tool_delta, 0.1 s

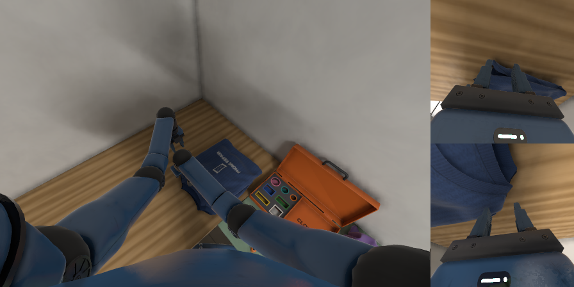R -171 804 399, -19 96 22, -76 0 -65, 50. L -203 775 529, 6 100 -8, 77 0 64, 43. Base. Head 3 54. Camera 1687, 0 81 58, 100 0 0

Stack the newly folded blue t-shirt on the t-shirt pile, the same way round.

R496502516500500500497 L500500500 B500500500 E500500
